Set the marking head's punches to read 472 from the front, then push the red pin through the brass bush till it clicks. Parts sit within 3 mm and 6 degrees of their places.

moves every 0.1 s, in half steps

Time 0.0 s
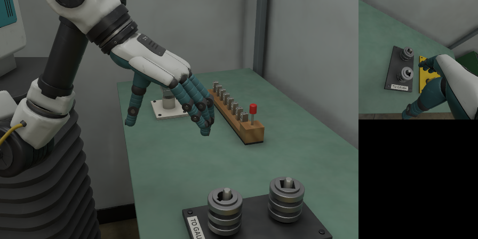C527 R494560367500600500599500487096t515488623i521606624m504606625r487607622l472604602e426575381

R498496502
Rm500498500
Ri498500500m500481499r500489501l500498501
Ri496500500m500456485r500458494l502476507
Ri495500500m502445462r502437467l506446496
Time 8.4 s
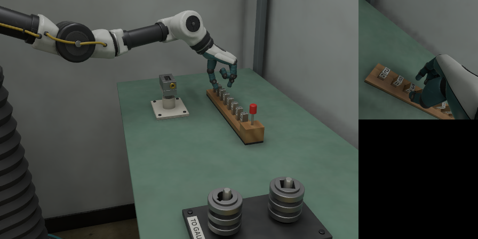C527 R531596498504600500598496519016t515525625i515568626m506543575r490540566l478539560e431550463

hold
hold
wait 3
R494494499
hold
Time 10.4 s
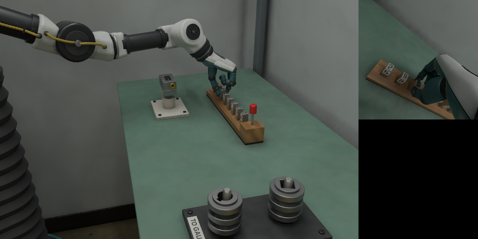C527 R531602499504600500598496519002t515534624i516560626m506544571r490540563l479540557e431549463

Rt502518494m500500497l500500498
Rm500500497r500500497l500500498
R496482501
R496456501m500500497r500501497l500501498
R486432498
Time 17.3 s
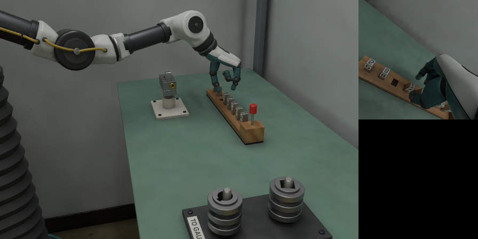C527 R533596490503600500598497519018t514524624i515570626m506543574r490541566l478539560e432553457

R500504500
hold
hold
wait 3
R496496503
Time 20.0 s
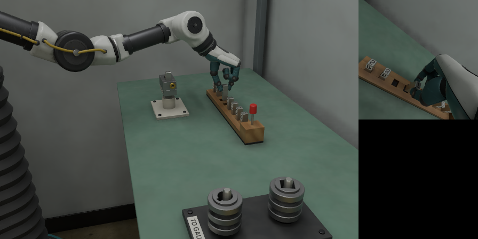C527 R531593490503600501598496520004t515532624i516557625m507544566r490541558l478541553e431554457

R434426516m500500497r500501498l500501498
R414432523
R403442526
R399444527m500501498r500501499
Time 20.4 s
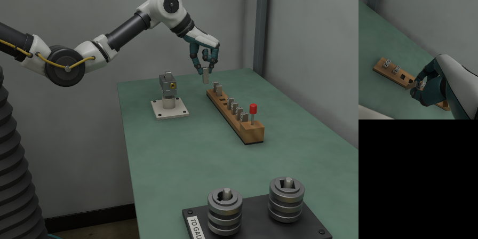C527 R515581494504600501598496520004t515532624i516557625m507544564r490542557l478541552e424563457

R401450525
R406456518
R414470509
R427482499
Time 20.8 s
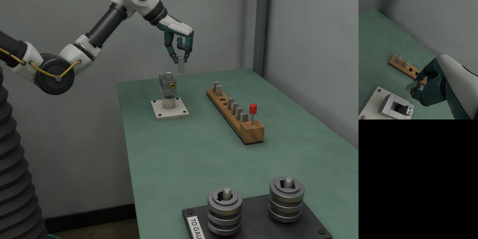C527 R498574497504600501598496520004t515532624i516557625m507545563r490542556l478541551e414570461

R436494491
R446500488
R460502490
R477500493
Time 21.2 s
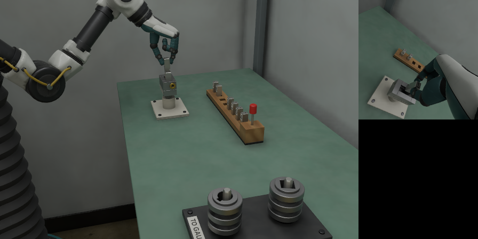C527 R489574495504600501598496520004t515532624i516557625m507545563r490542556l478541551e407575462

hold
hold
hold
R498496500500500502500
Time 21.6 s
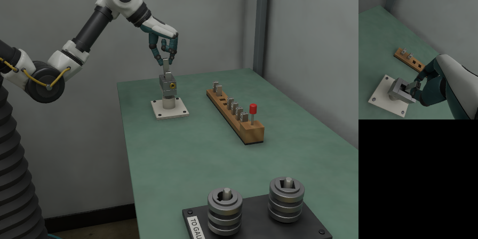C527 R488574495503600501598497520004t515532624i516557625m507545563r490542556l478541551e407575461

R500500498498500502500
R502504498498500502500
R502506498499502504500
R502506498
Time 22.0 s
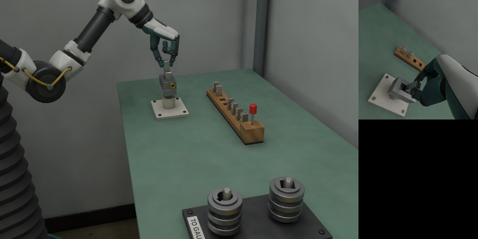C527 R489576494500600500598500519004t515532624i516557625m507545563r490542556l478541551e408575461

R500506498
R498508498
R496508501
R496508501
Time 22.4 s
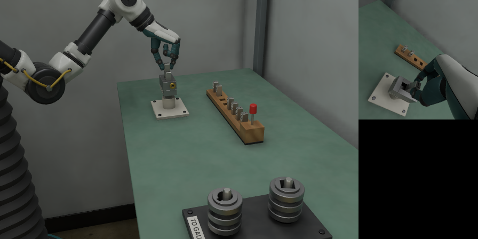C527 R489578494500600500598500519004t515532624i516557625m507545563r490542556l478541551e407575460

R496510501
R498510500
R498510500
R498508500
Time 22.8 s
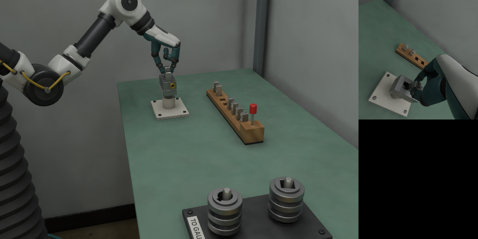C527 R489581494500600500598500519004t515532624i516557625m507545563r490542556l478541551e406576459

R496508501
R496508501
R498508500
R498506500
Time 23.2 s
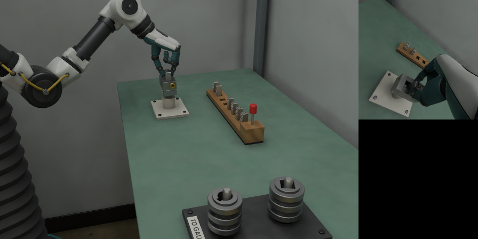C527 R489583494500600500598500519004t515532624i516557625m507545563r490542556l478541551e405577459

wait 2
Rt502513496i502488496
Rt501504499i501496499
Rt500499500i500501500
Rt500497500i500503500
Rt500495500i499505500
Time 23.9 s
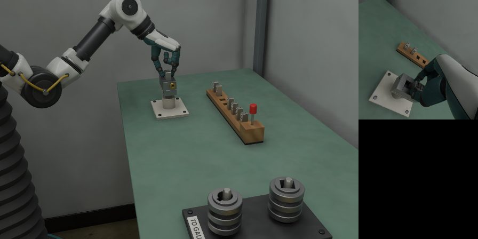C527 R489584494500600500598500519007t515530624i516559626m507545563r490542556l478541551e405577458

Rt500491500i499511499m500499505r500500503l500499501
Rt500495500i499509500m500499504r500499504l501498506
R496494501t500499500m500499508r500498507
R496490501i500501500m500500505l500499503
